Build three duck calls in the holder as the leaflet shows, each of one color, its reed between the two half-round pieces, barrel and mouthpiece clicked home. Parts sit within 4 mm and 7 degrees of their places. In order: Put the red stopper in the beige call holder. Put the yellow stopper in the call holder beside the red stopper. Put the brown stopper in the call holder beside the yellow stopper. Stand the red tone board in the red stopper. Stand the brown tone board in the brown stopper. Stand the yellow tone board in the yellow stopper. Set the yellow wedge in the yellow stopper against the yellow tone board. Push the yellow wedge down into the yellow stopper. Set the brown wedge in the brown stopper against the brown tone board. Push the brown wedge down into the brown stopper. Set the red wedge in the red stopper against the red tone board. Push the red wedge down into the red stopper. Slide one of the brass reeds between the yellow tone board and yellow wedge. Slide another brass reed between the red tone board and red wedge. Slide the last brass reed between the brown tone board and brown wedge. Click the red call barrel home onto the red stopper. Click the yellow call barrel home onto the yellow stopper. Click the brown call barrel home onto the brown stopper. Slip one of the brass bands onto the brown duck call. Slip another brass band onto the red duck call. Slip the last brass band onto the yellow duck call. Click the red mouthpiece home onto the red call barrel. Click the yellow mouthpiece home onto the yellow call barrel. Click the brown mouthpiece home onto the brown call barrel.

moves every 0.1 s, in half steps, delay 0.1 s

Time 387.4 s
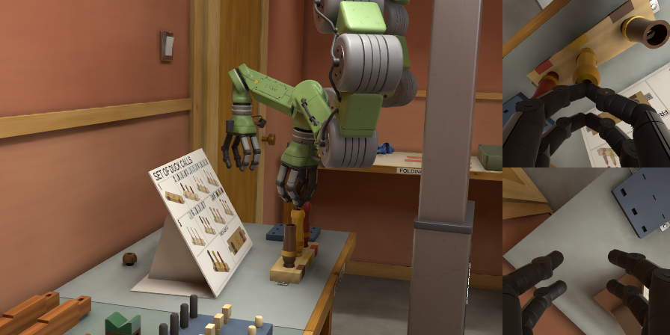C509 R493576708500600500564500423047t518469647i518531647m482531646r482469647e554527664 L527584626489599512423499436000t519505645i518494645m482495645r482505645e546539544

Lt500524502i500476502m500476502r500525502
Lt500520502
Lr500512501
Lt500503500
hold
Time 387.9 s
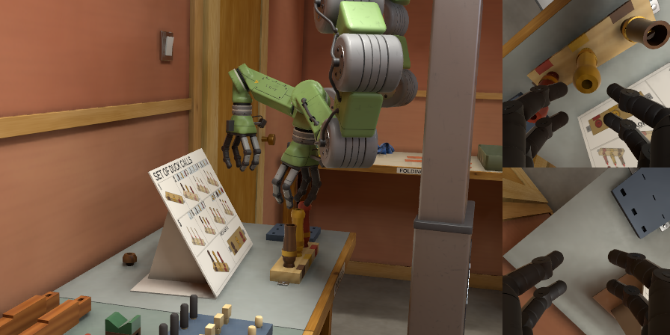C509 R493576708500600500564500423047t518469647i518531647m482531646r482469647e554528664 L527584626489599512423499436042t518529647i518472647m482472647r482529647e546539544

L501508498t500499500i500501500m500501500
L501522498i500501500m500501500
L501528498
L501526498
L502518497
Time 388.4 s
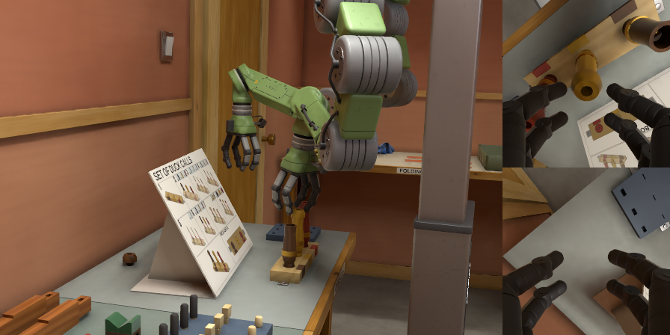C509 R493576708500600500564500423047t518469647i518531647m482531646r482469647e554528664 L527588626489599512423499436041t518529647i518472647m482472647r482529647e546540544

hold
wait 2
Lt500497500i500503500m500503500r500497500
Lt500491500i500509500m500509500r500491500
Lt500488500i500512500m500513500r500487500
Lt500498499i500503499m500503499r500497499
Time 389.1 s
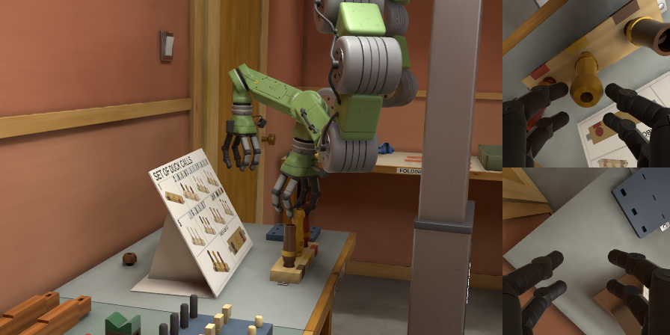C509 R493576708500600500564500423047t518469647i518531647m482531646r482469647e554528664 L527590626489599512423499436035t518525647i518475647m482474647r482526647e546541543

Lt500495498i500510497m500508497r500492497
Lt500489495i500519492m500513493r500486493
Lt500484494i500523491m500519492r500481492
L502494501m500514494r500486494
L502488501502500501500t500482494i500524491m500509497r500491497
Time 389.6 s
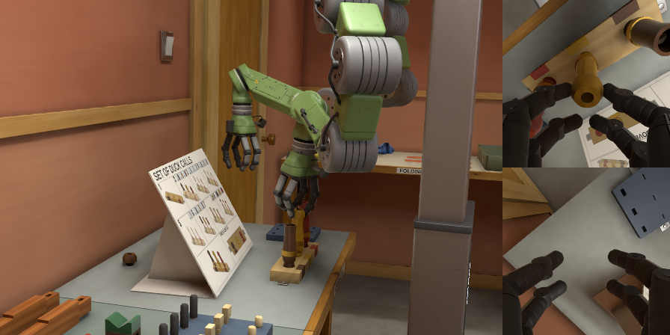C509 R493576708500600500564500423047t518469647i518531647m482531646r482469647e554528664 L527590626489599512423499436028t518523646i518479646m482492641r482508641e546541543

hold
L501496498
hold
hold
L502506497
L504510495502500501500
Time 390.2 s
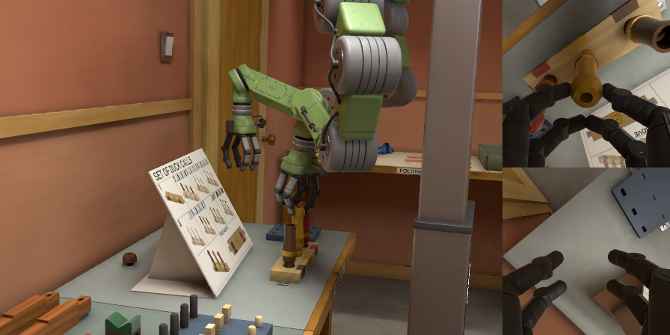C509 R493576708500600500564500423047t518469647i518531647m482531646r482469647e554528664 L527589626488598513423499436027t518522646i518478646m482494641r482506641e546541543

L502508497
hold
hold
L502498497500504500500
L504496498500508500500
L503496500500512500500
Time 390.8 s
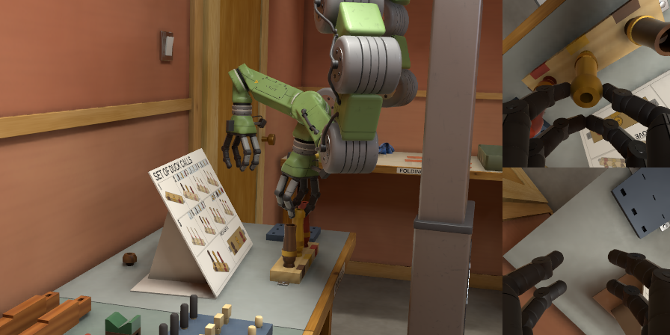C509 R493576708500600500564500423047t518469647i518531647m482531646r482469647e554528664 L527590626488598514422499437027t518522646i518478646m482494641r482506641e546541542

L503498500500512500500
L501502498502508501500
L501502498502504501500
hold
hold
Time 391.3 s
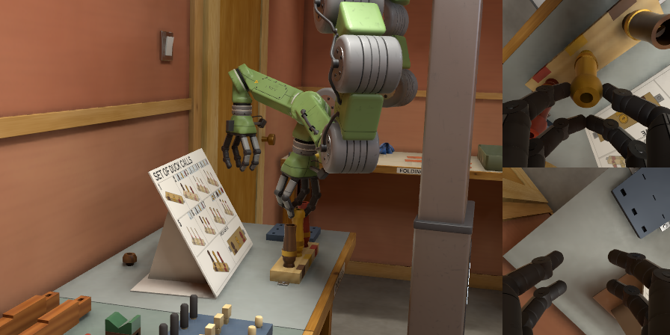C509 R493576708500600500564500423047t518469647i518531647m482531646r482469647e554528664 L527590626489598515418499443027t518521646i518478646m482494641r482506641e546541541

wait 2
Lt500491497i500513496m500504498r500497498
Lt500501500i500501500m500501500r500499500
Li500499500m500499500r500501500
Lt500501500i500499500m500498500r500501500
L501502498t500501500i500498500m500498500r500502500
Lt500502500i500498500m500497500r500503500
Lt500509500i500491500m500484503r500516503
Lt500509500i500491500m500480504r500520504
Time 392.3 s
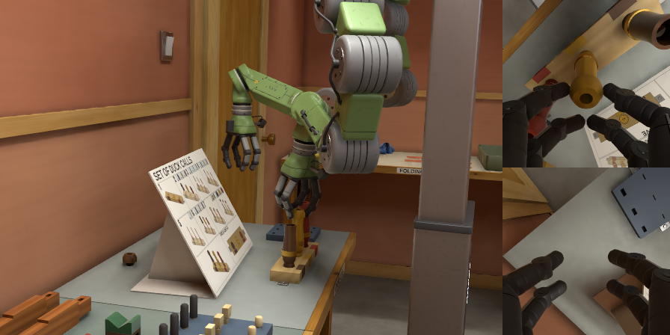C509 R493576708500600500564500423047t518469647i518531647m482531646r482469647e554528664 L527591626489598515417499444035t518525647i518475647m482491642r482510642e546541541

Lt500506500i500494500m500482504r500518504
Lt500501500i500499500m500488502r500511502
Lm500494501r500506501
hold
Lm500498501
hold
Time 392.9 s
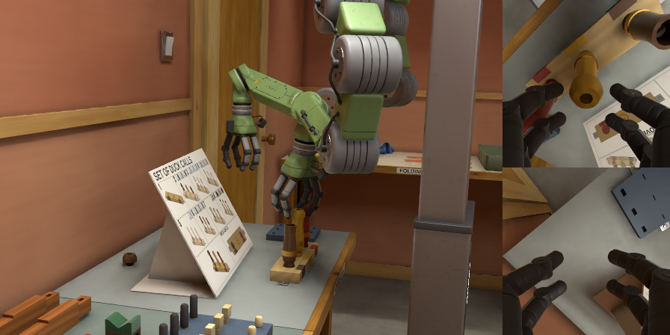C509 R493576708500600500564500423047t518469647i518531647m482531646r482469647e554528664 L528591626489598515417499444048t518532647i518468647m482469646r482531646e546541541

L501496498m500499500r500501500
L503494500
L501480498
Re499506502 L501456498
L494432498
L478418499
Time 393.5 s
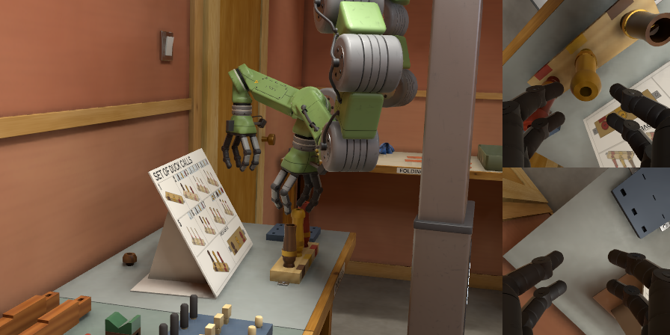C509 R493576708500600500564500423047t518469647i518531647m482531646r482469647e554528664 L528586626489598515417499444048t518532647i518468647m482468646r482532646e546540542

L452422497499500502500
L424440496
L403462494499502504500
L391478493499504504500
L388482487498506506500e487484538
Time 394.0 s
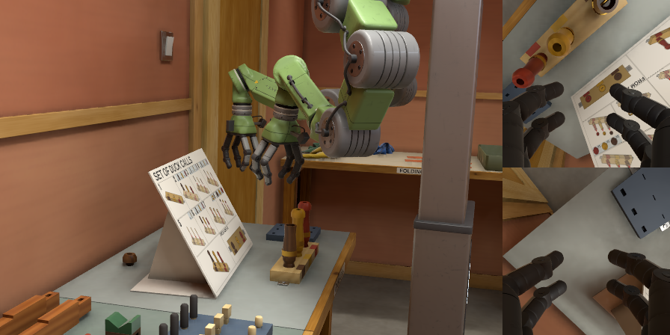C509 R493576708500600500564500423047t518469647i518531647m482531646r482469647e554528664 L512569625488598515417499444048t518532647i518468647m482468646r482532646e547534549

L387480485498506506500e480482537
L393472481498508506500
L395460478498508506500
L399448476498508506500
L403442474496508505500e447476538
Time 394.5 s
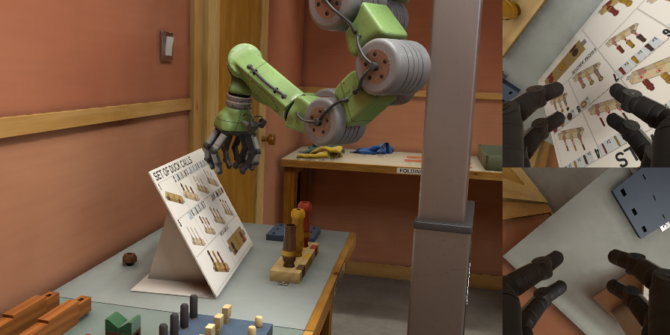C509 R493576708500600500564500423047t518469647i518531647m482531646r482469647e554528664 L486564622486598515414496449048t518532647i518468647m482468646r482532646e540529559

L404440475498510503500e436478540
L403444476496510502500
L399460483497510500500
L395482491496510499500
L398516500496510499500
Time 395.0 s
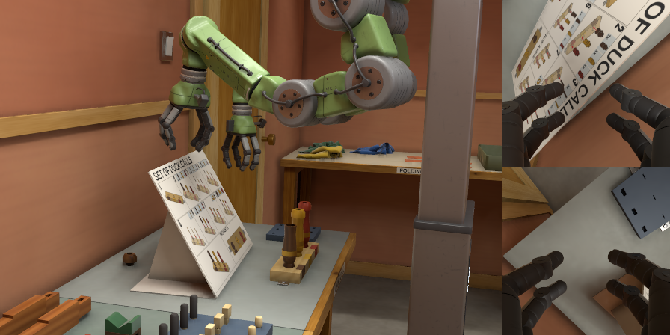C509 R493576708500600500564500423047t518469647i518531647m482531646r482469647e554528664 L457549616486598514410493458048t518532647i518468647m482468646r482532646e523521568

L408548507496510499500
L423576513495508496500
L439592515495508496500
L455604514498508496500
L467610511498508496500
